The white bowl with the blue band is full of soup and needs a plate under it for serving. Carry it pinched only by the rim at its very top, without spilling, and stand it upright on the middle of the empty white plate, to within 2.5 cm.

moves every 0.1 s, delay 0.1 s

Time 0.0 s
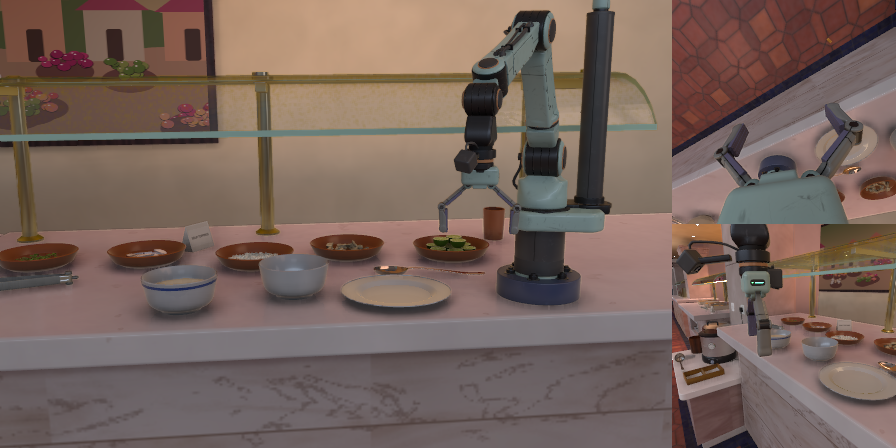C512 R556557494500600500402500518092e588478546

hold
R496501502
R491501506500500502500
R481503514500499503500
R471504522500498505500
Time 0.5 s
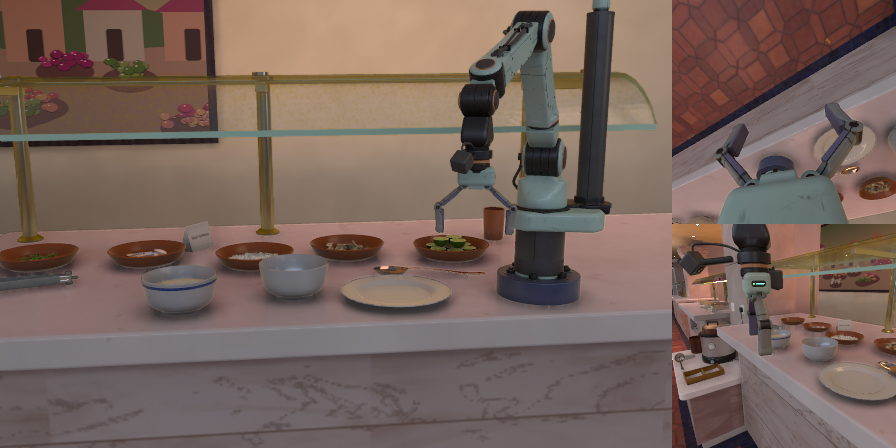C512 R554557495499600500402499518092e588478546

R460507530501497507500
R453508534501497510500
R449508537501496511500
R448508538501496511500
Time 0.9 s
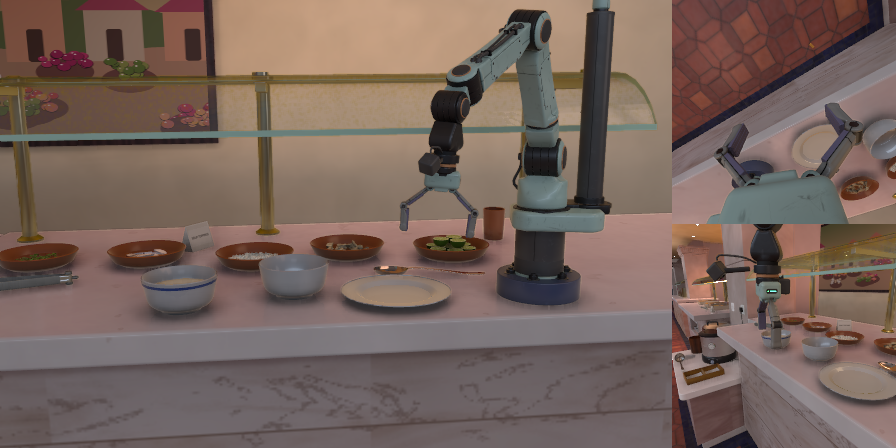C512 R539560506489599500402489515092e586477548

R448508538501496511500
R448508538501496511500
R449508538501496511500
R449508538501496511460
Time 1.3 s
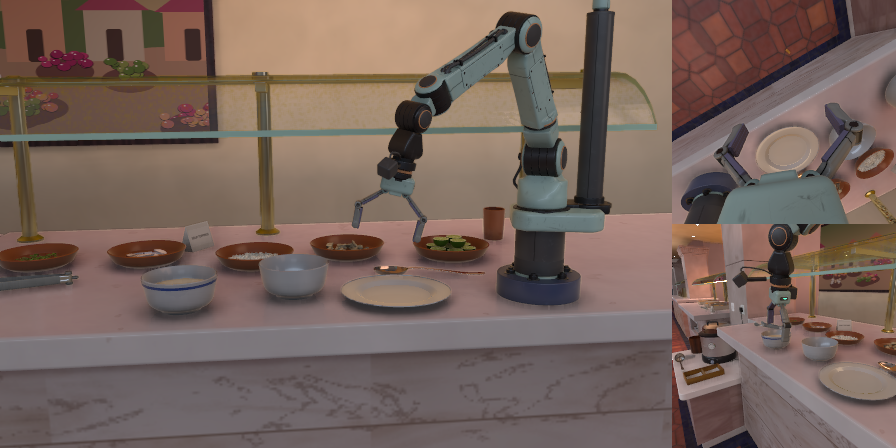C512 R517563521474597500404474508092e580479549

R449508538501497511460
R448508537501496512460
R448508537501496512460
R448508538500496512460
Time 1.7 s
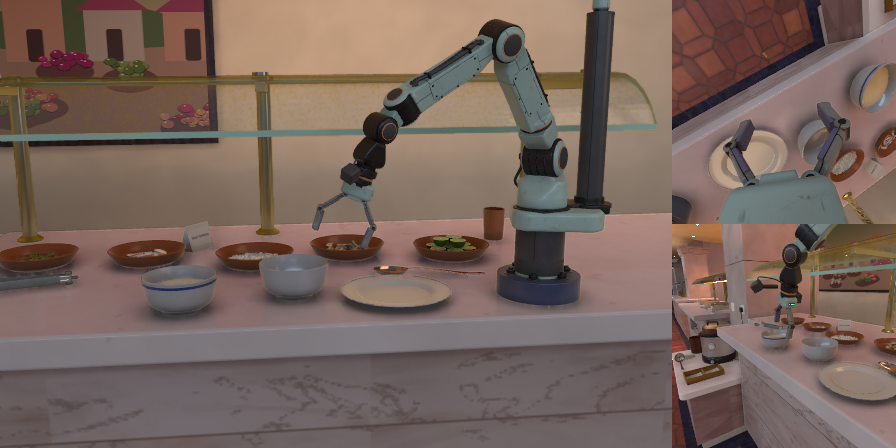C512 R500566533462593500407462504071e575482549

R448509538500496511472
R448509537500496511500
R448510536501496511500
R448511536501497511500
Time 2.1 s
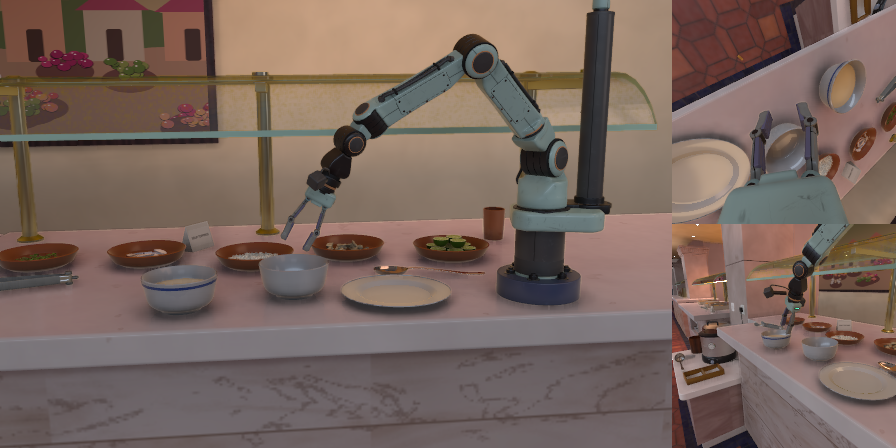C512 R478570548448586497414448499034e561490552

R448513535501497511500
R448514534500497510500
R451517530500497508500
R455520525500498506500
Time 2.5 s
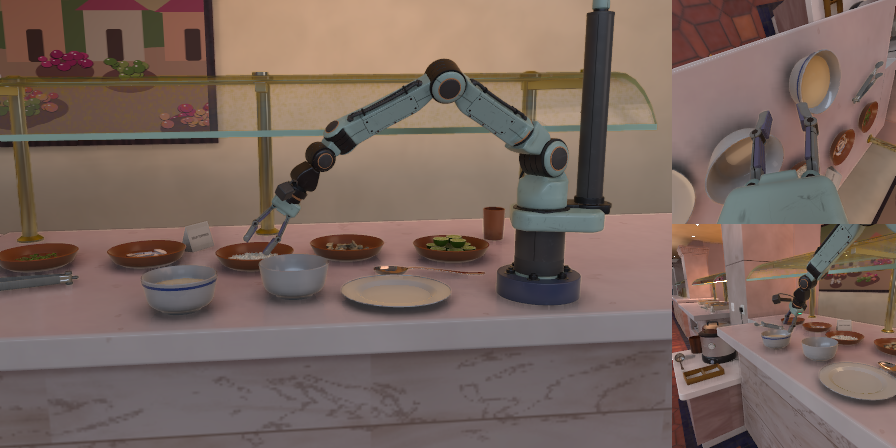C512 R461574559439579496421439495034e551498557

R465521516
R476519508500499502500
R487513501
hold
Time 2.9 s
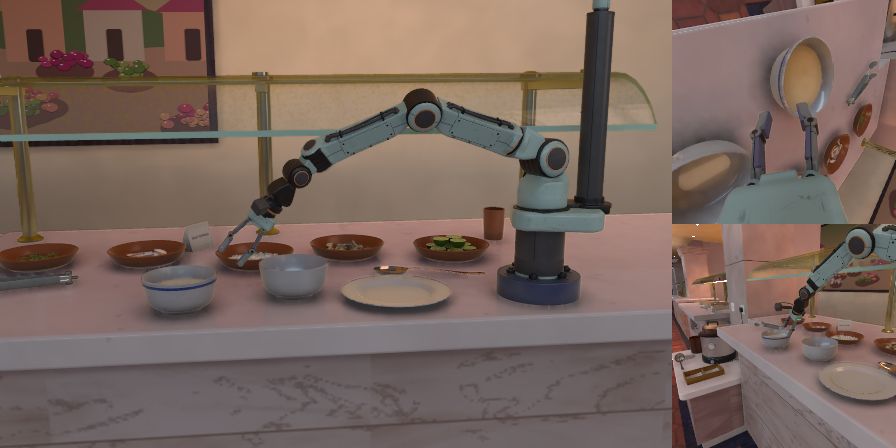C512 R448582565436577495424436494034e541513564

hold
hold
hold
R499501500
R497504500
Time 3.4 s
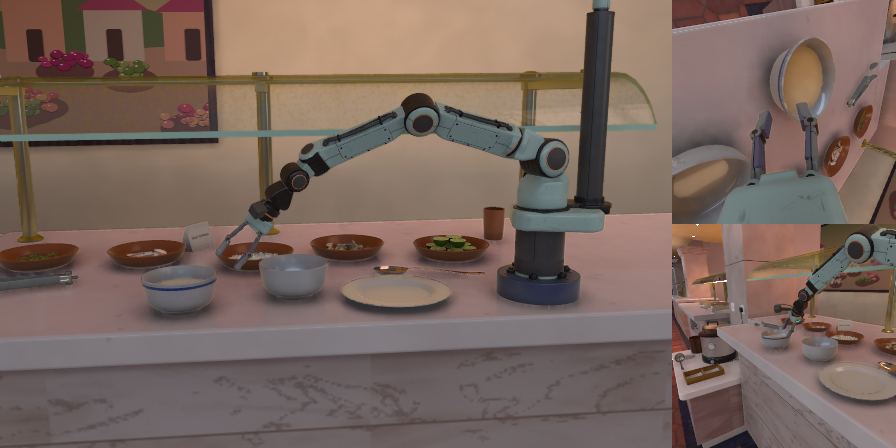C512 R448582565436577495424436494034e541514564

R493508501
R488515501
R484520501
R485522501
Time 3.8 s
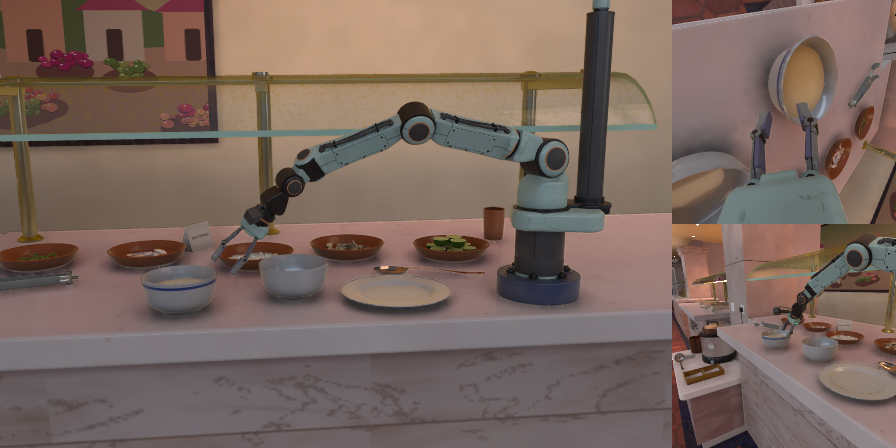C512 R444587565436577495424436494034e538521567

R488518500
R491514500
R494510499
R497506499
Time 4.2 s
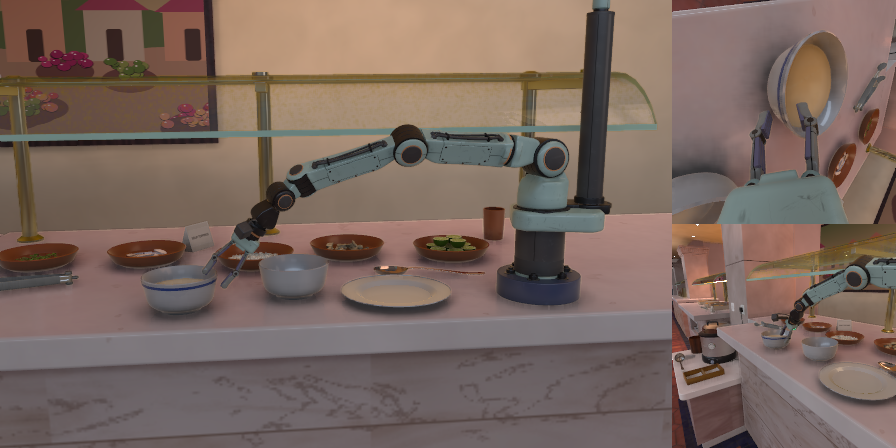C512 R440592565436577495424436494034e536530570

hold
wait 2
R500500500500500500466
hold
hold
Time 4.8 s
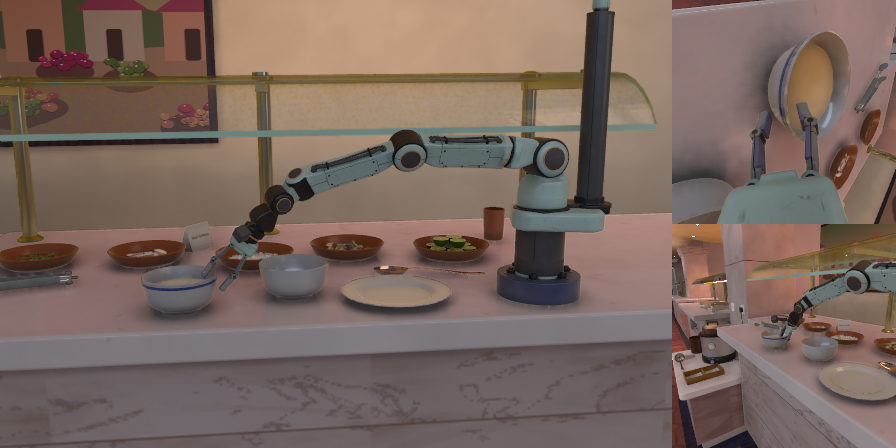C512 R440593565436577495424436494034e535531570

hold
hold
hold
hold
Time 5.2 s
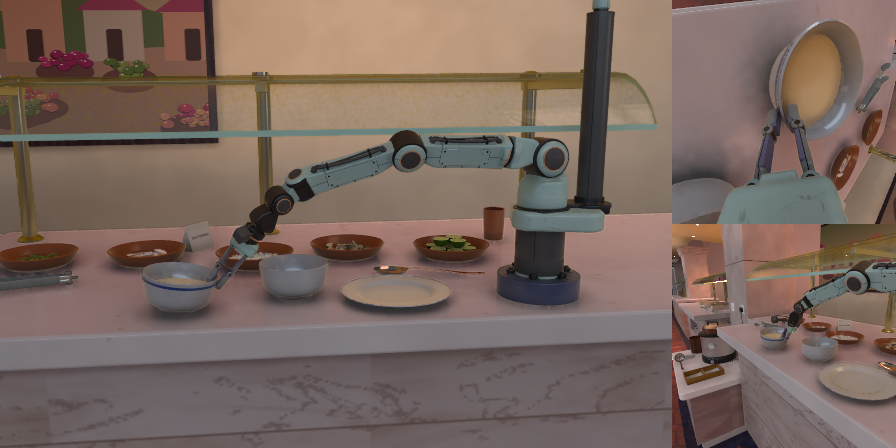C512 R440594565437577495423436494010e535532570

hold
hold
R498497500
R497497500
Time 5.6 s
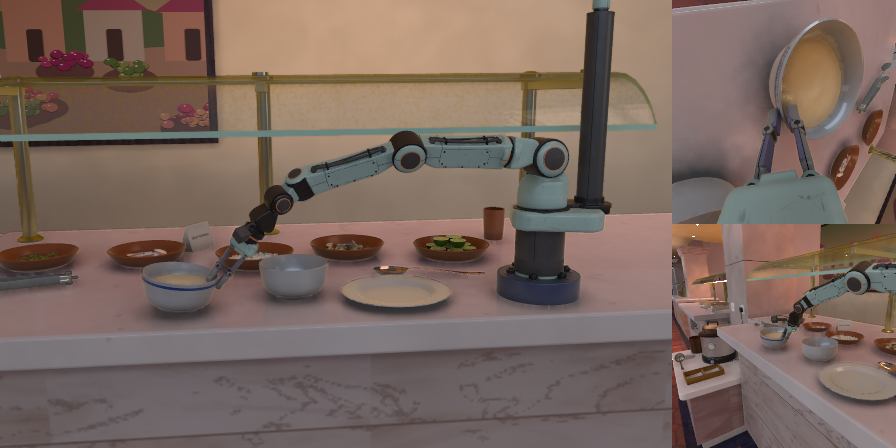C512 R440593565437577495423437494010e535532571

R497497500
R498497500
hold
hold
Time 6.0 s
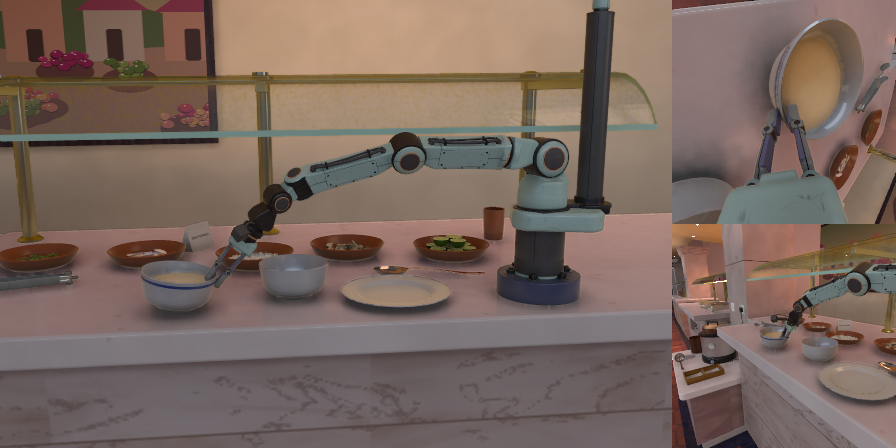C512 R440593565437577495423437494010e535533571

hold
hold
R499497500
R499495500
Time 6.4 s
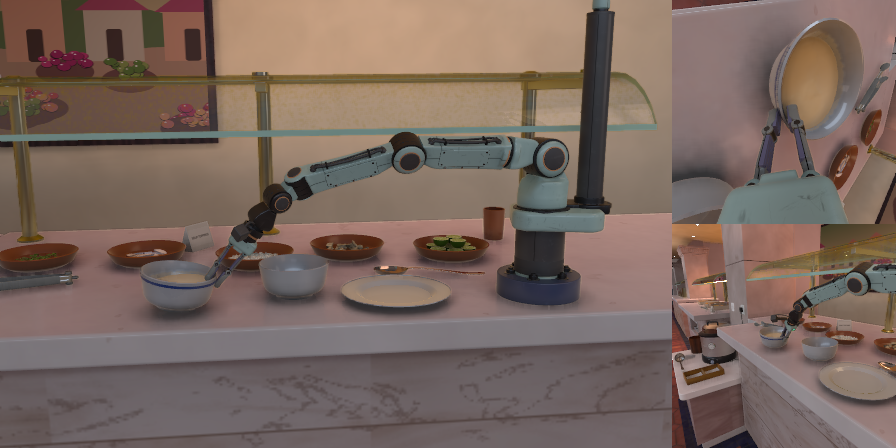C512 R440593565437577495423437494010e535532571

R499493500
R499490500
R499487500
R500485500
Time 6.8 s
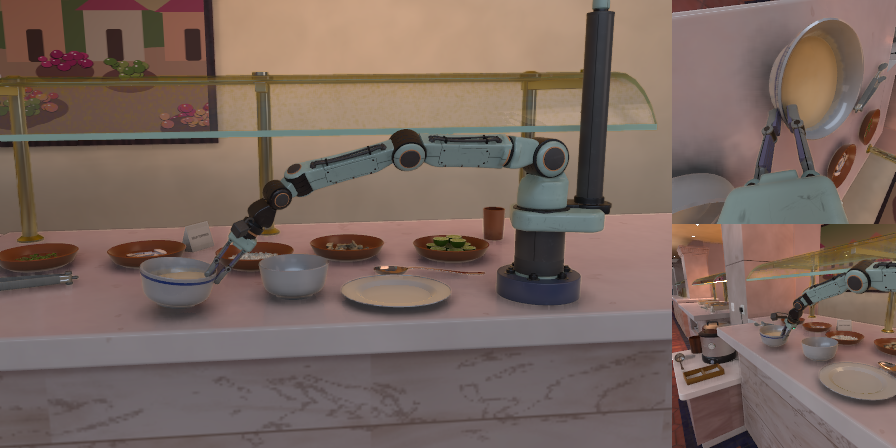C512 R440590565437577495423437494010e535530571

R500487500500500502500
R500490500
hold
hold
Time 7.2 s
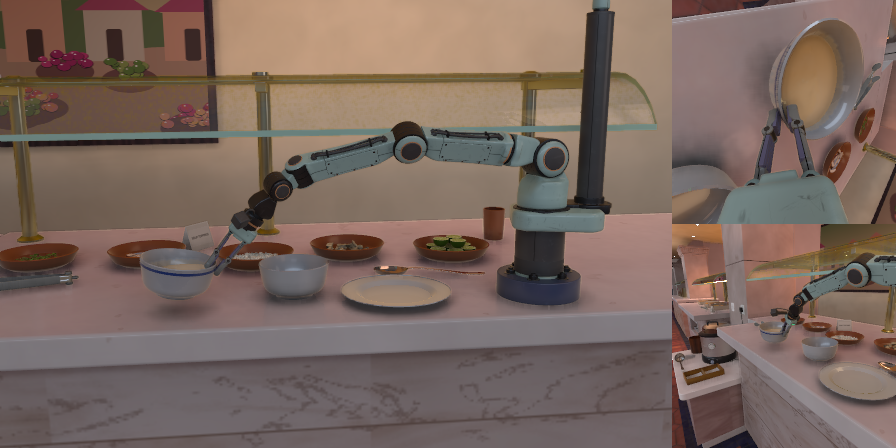C512 R440586565436577495423436494010e536527570

hold
hold
hold
R499500499
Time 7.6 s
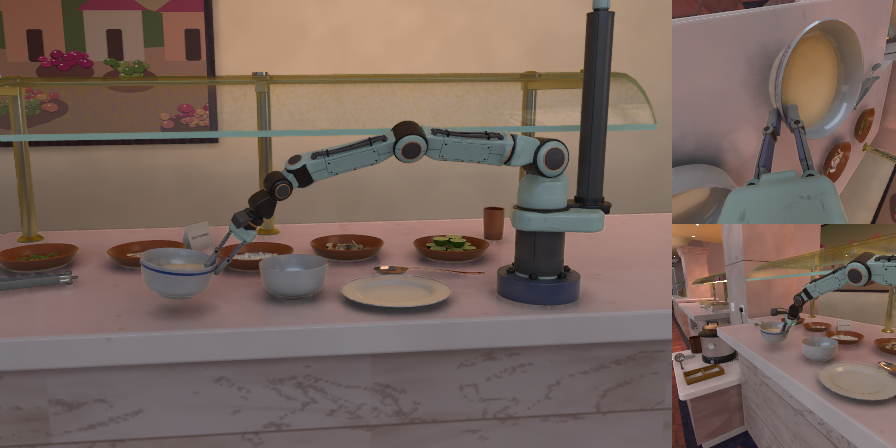C512 R440586565436577495423436494010e536527570

hold
R500501500
hold
R499499500
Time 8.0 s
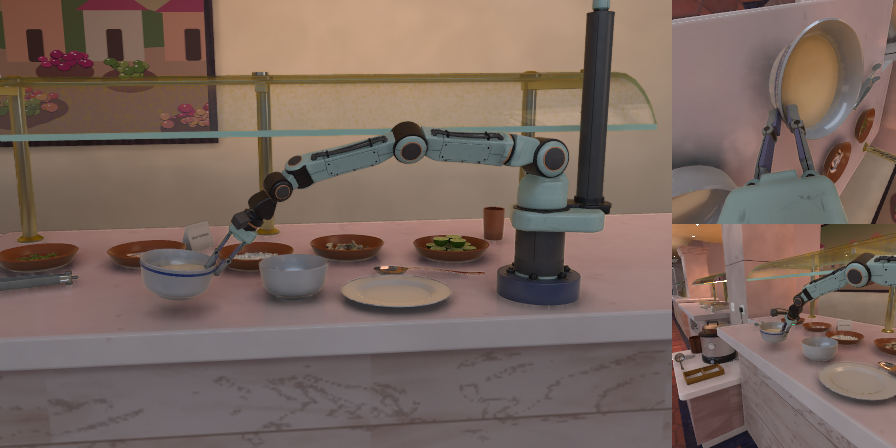C512 R440587565436577495423436494010e536527570

hold
hold
hold
R500499500
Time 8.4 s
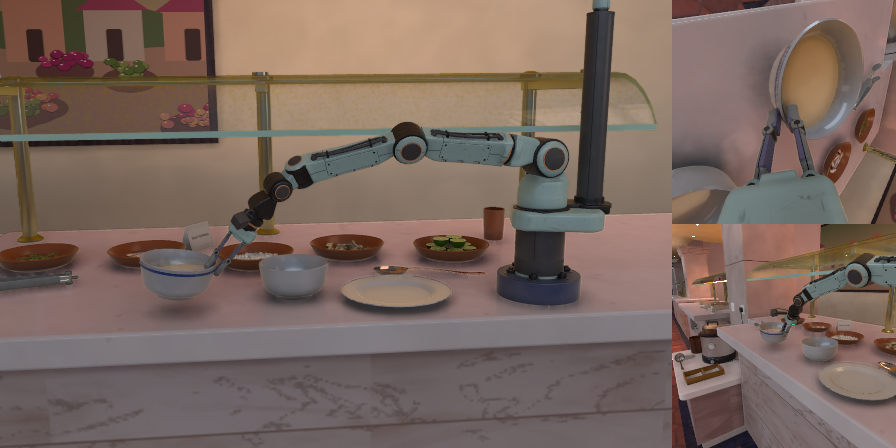C512 R440587565436577495423436494010e536527570

hold
hold
hold
hold
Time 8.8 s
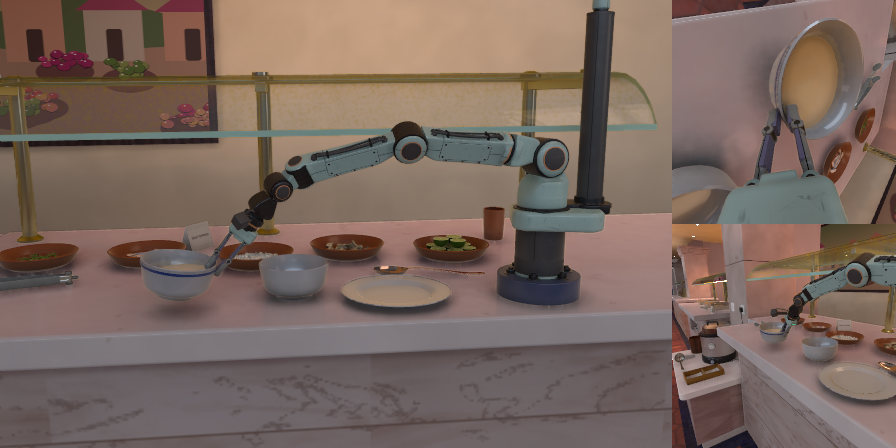C512 R440587565436577495423436494010e536527570

hold
hold
hold
hold
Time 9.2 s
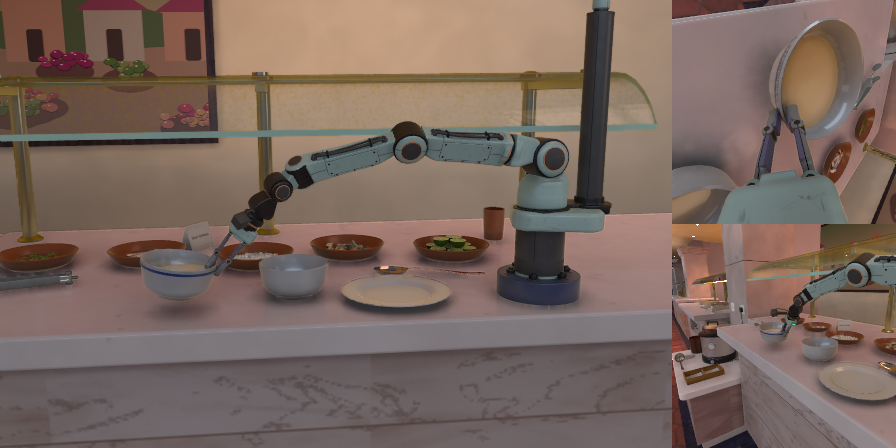C512 R440587565436577495423436494010e536527570

hold
hold
R502495499499502501500
R505491499499504500500
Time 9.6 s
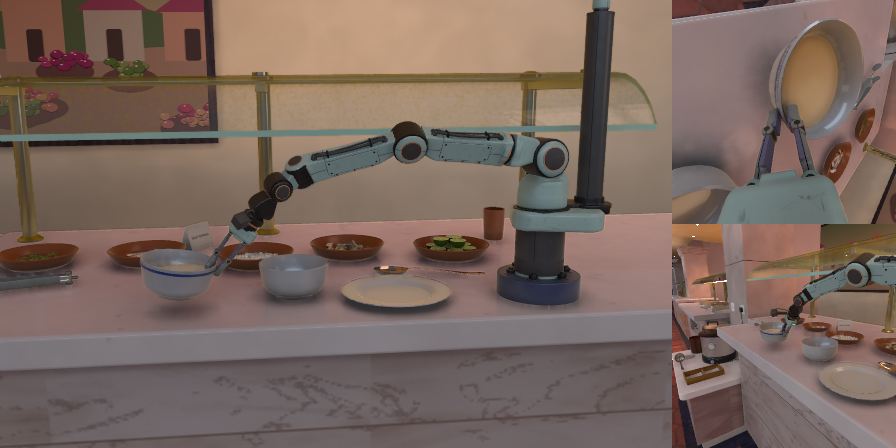C512 R440587565436577495423436494010e536527570

R510484497499507499500
R515480496500510497500
R522473494499514497500
R528470494499517496500
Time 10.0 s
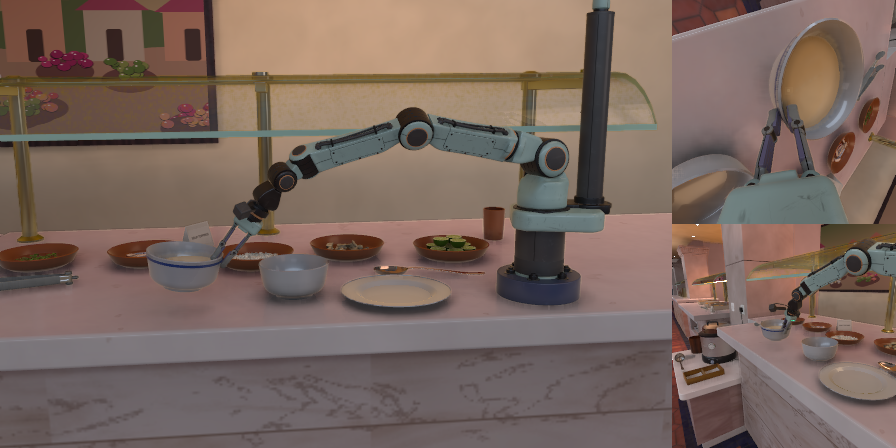C512 R444581563439579501421439502010e538520566

R535469493498519496500
R540472493498520495500
R544478494497520496500
R546485495497521496500
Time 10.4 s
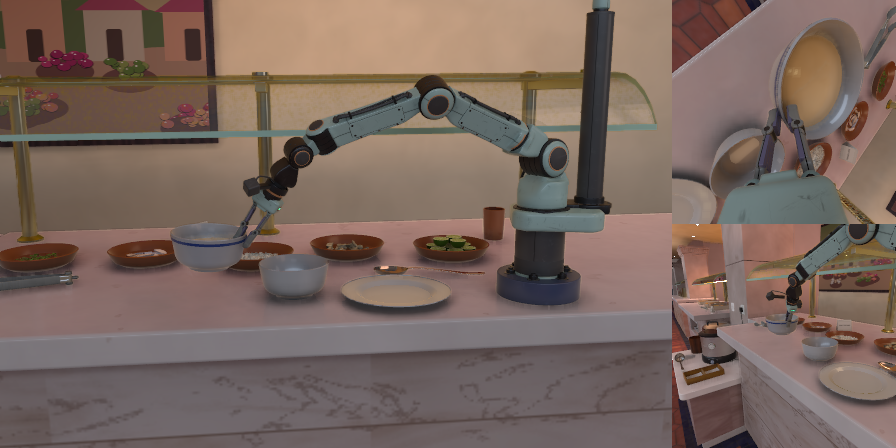C512 R457571561446583513420444523010e546506558

R546491495498521498500
R546496495499521499500
R545498496499520500500
R545499497500521500500
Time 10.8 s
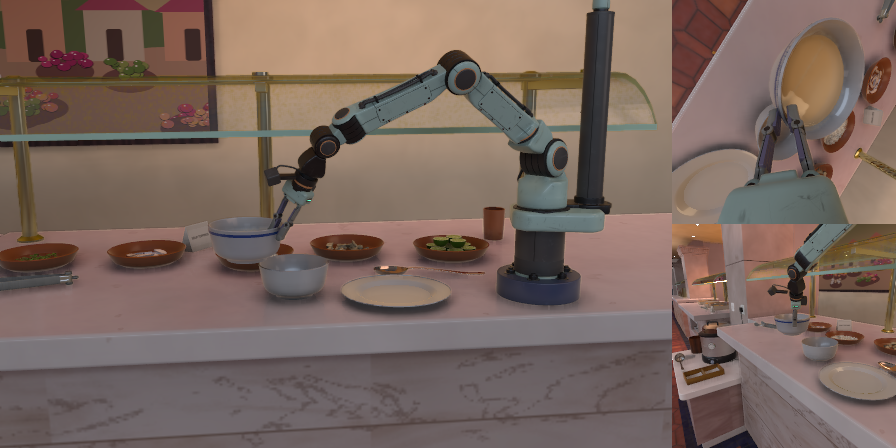C512 R476568559455585526429448547009e559493551

R544499497500521500500
R543500497500521501500
R542500498500521501500
R542500498501521501500
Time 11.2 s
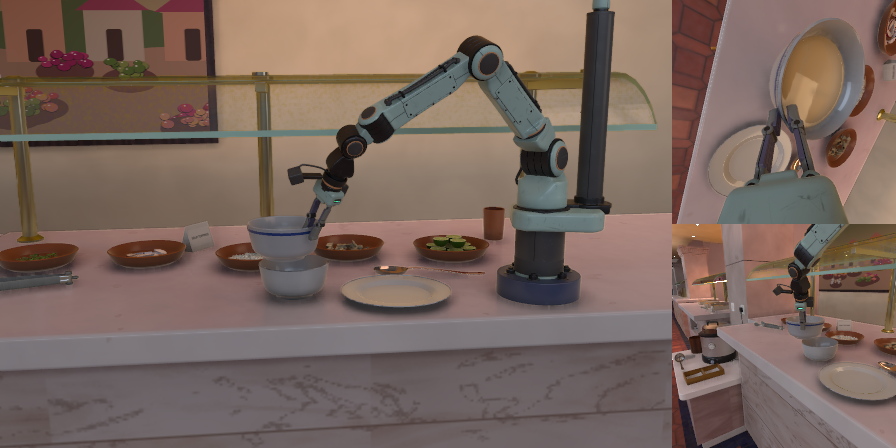C512 R492568559463586536444449565009e567488548

R541499499501521500500
R541499500501521500500
R540499500500521500500
R540500501501521501500
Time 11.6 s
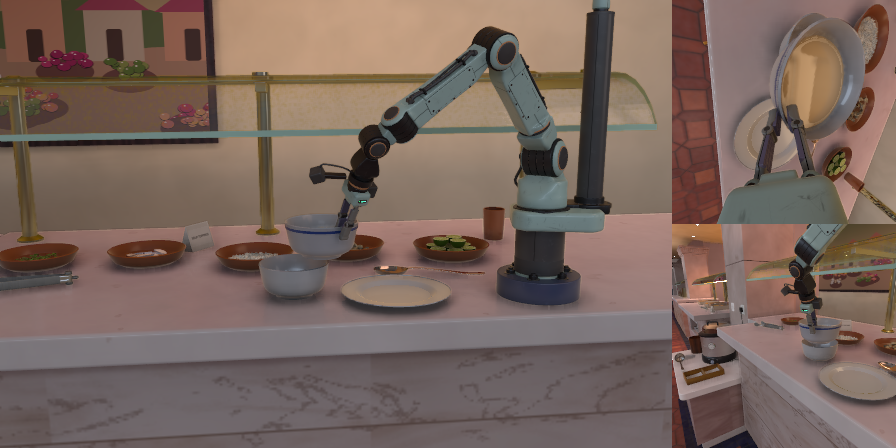C512 R506568559473586544460449576009e572485547

R539500502501520501500
R539500503501520500500
R540502504501518500500
R540506504501515500500
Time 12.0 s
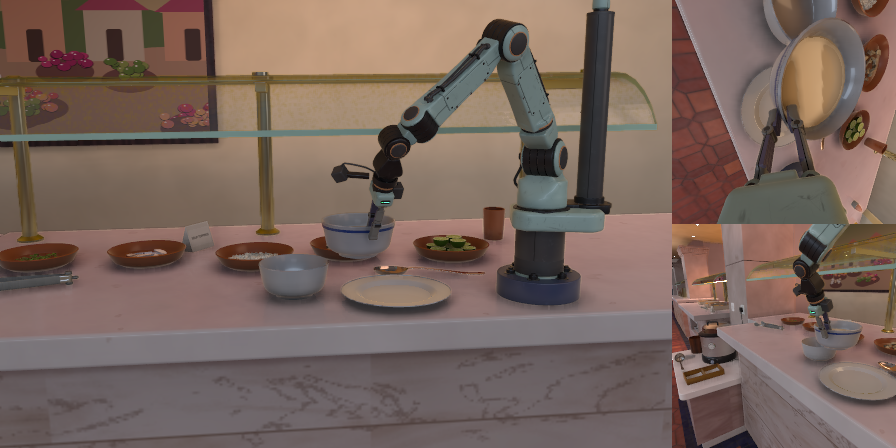C512 R520568560485586549481449584009e576481548

R537517504501511500500
R531527504501508500500
R521535503501505500500
R512537502
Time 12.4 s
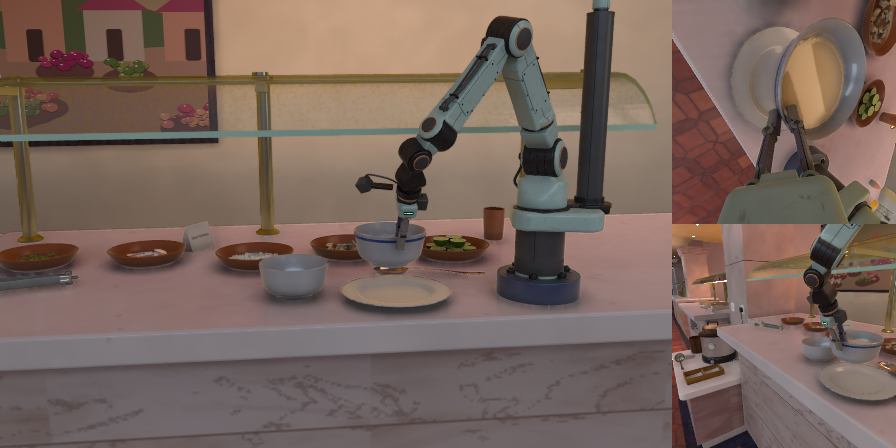C512 R533575561492586550493450586009e578480549

R505533501
R502527500
R501519500
R500513499
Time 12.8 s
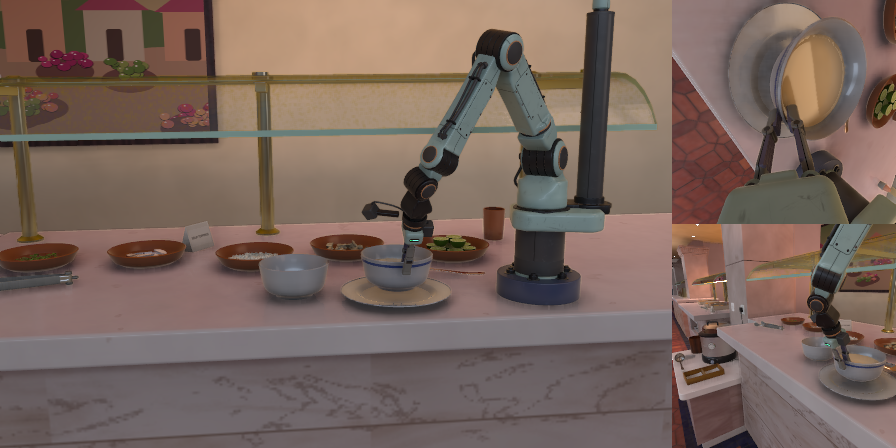C512 R535587562493586550494450586009e573486544

R500509500
R500506500
R500503500
hold
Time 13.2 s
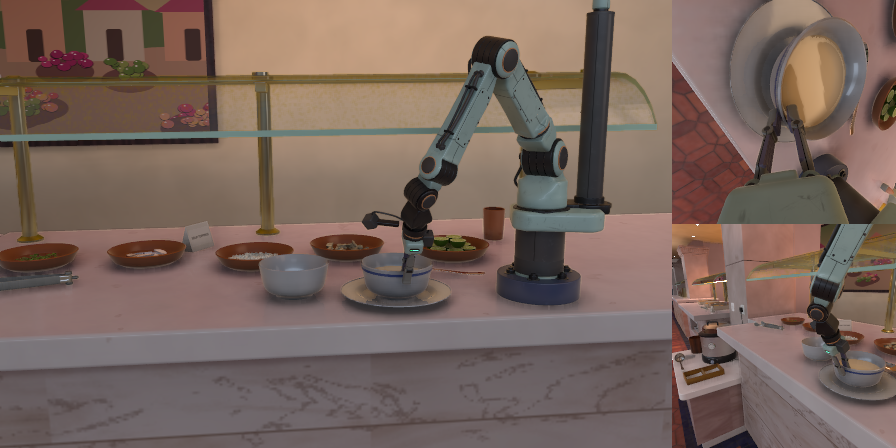C512 R535591562493586550494450586009e571489543

R500500500502500500500
hold
hold
hold
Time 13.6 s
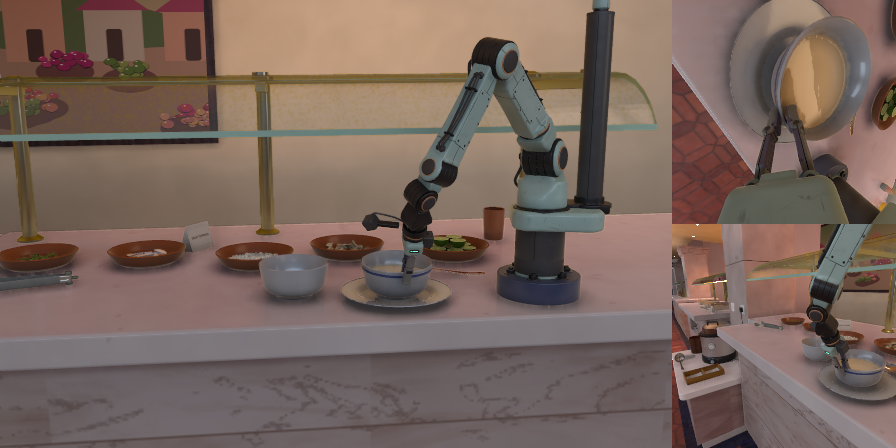C512 R535592562493586551494449586008e571489542

hold
hold
hold
R500499500500500500500
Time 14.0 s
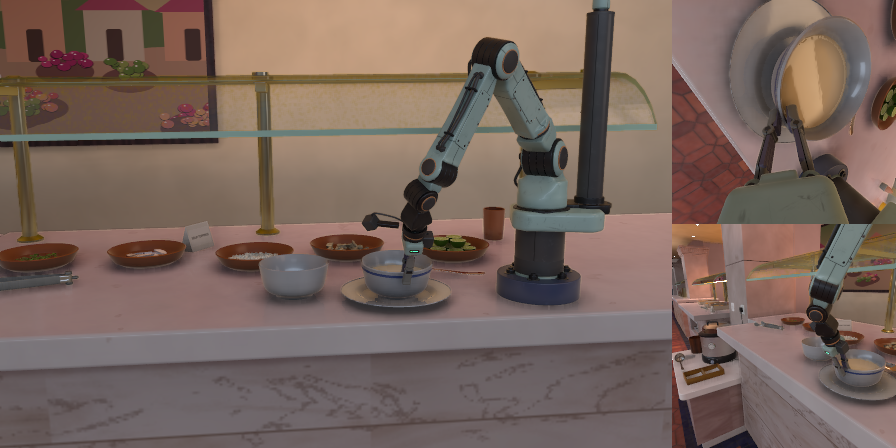C512 R535591562493586551494449586008e571489542

R500498501498500500500
R500498502496500499500
R499497503496500499500
R499497503496500499500
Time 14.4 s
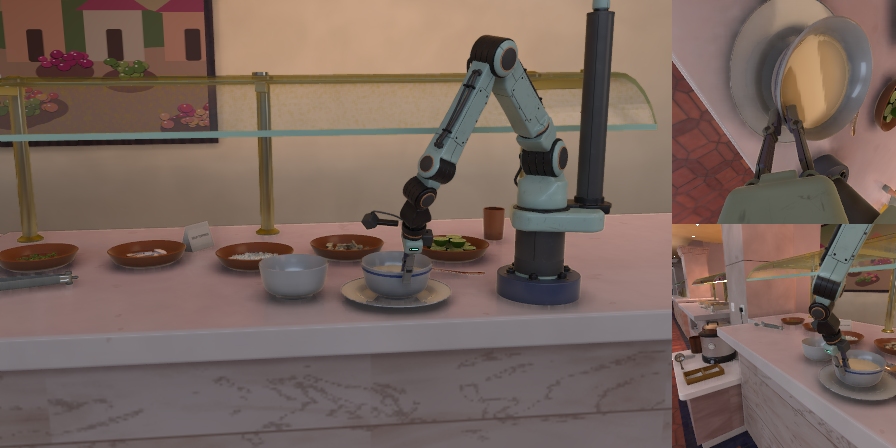C512 R535591562494588547493453588008e570488544

hold
hold
hold
hold
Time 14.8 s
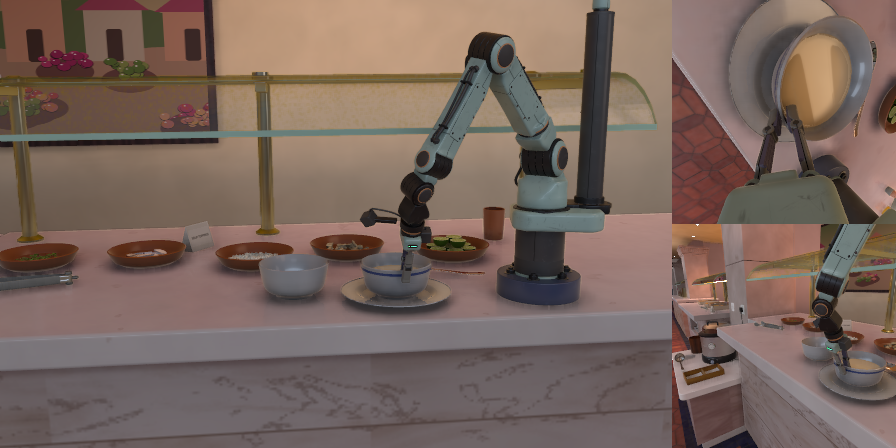C512 R535591563494590544493456589008e570487546

hold
R501499500
hold
hold
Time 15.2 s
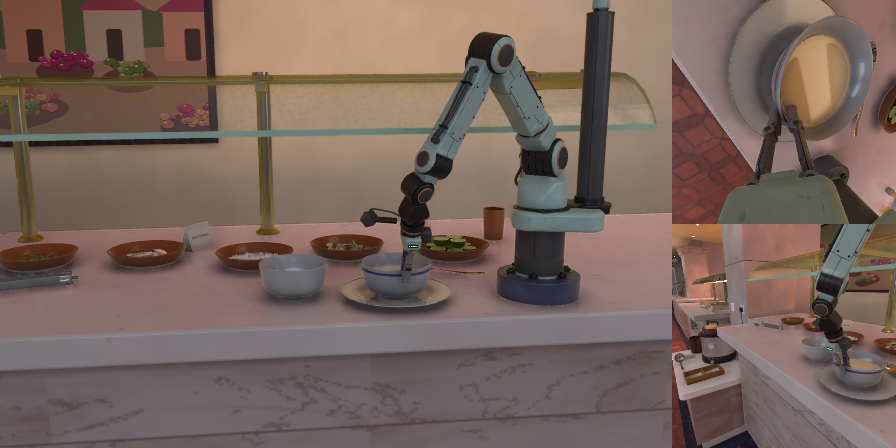C512 R535591563494590544493456589008e570487546

hold
R500500501500500500526
hold
hold
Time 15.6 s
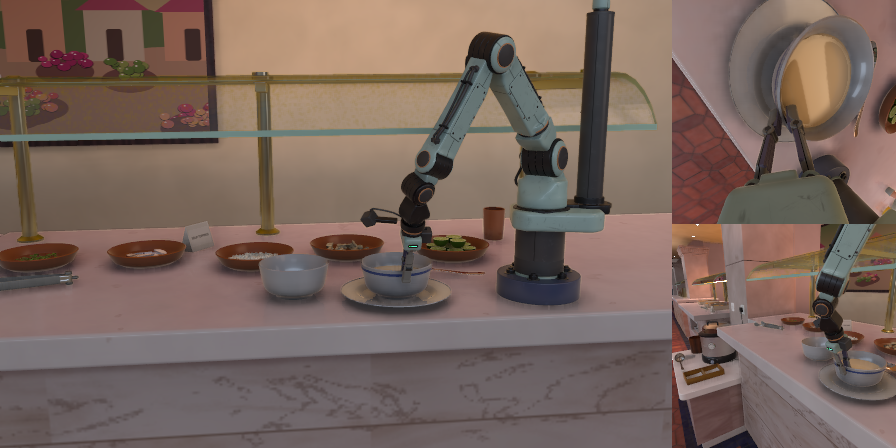C512 R535591563494590544493456590010e570487546

hold
hold
hold
R500499499
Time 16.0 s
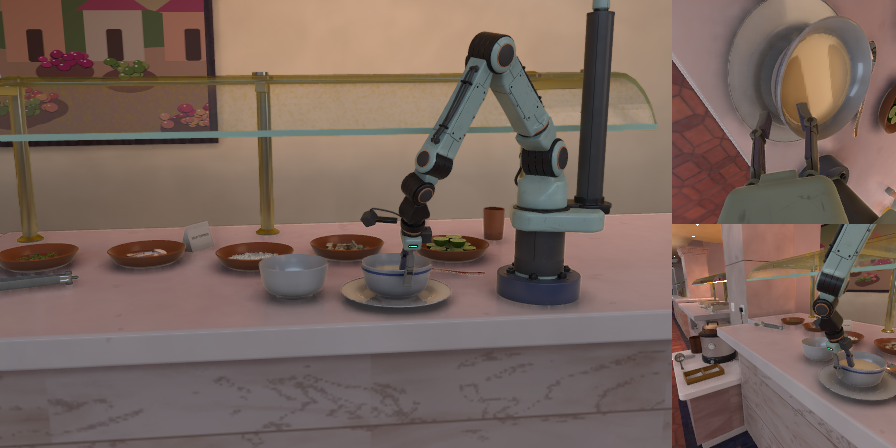C512 R535591563494590544493456589034e570487546

R501495498
R501489496
R501479493
R501470489
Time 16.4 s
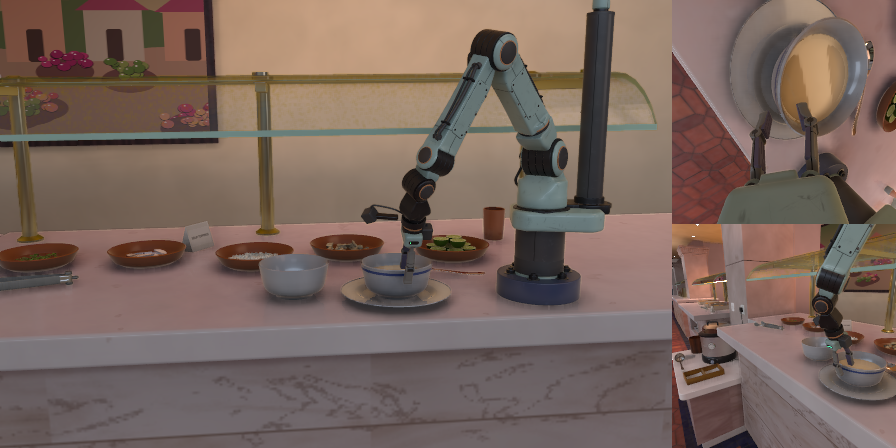C512 R535587562494590544493455589034e572484547

R502462482
R503459477500500500540
R503461475500500500540
R503466477500500500540
